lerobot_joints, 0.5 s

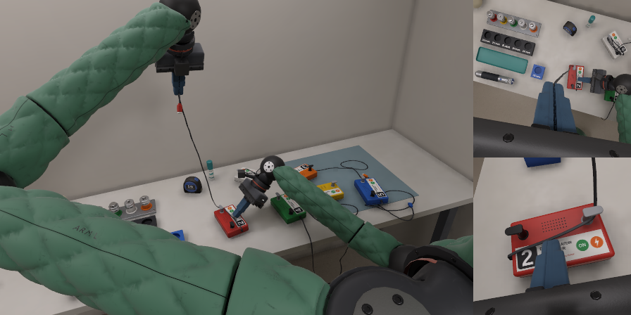R joints 34 -7 -29 77 53 -88 119, 799 235 43, -11 71 -70, 99 16 1, 0. L joints 107 59 -81 110 83 -101 -129, 756 361 549, 37 14 -92, 6 -99 -12, 1. Torso joints 738. Camera -66 406 845, 82 -18 -54, -26 -96 -8
{"right_j1.pos": 34.3, "right_j2.pos": -6.8, "right_j3.pos": -28.6, "right_j4.pos": 76.5, "right_j5.pos": 52.8, "right_j6.pos": -88.1, "right_j7.pos": 118.8, "right_grip.pos": 0, "left_j1.pos": 106.8, "left_j2.pos": 59.1, "left_j3.pos": -81.5, "left_j4.pos": 110.0, "left_j5.pos": 83.5, "left_j6.pos": -100.7, "left_j7.pos": -129.4, "left_grip.pos": 1, "t1.pos": 737.5}

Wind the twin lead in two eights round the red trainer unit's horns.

{"right_j1.pos": 34.2, "right_j2.pos": -6.8, "right_j3.pos": -29.0, "right_j4.pos": 75.9, "right_j5.pos": 52.3, "right_j6.pos": -88.0, "right_j7.pos": 118.7, "right_grip.pos": 0, "left_j1.pos": 107.2, "left_j2.pos": 52.3, "left_j3.pos": -81.1, "left_j4.pos": 116.9, "left_j5.pos": 86.9, "left_j6.pos": -102.8, "left_j7.pos": -115.5, "left_grip.pos": 0, "t1.pos": 736.9}
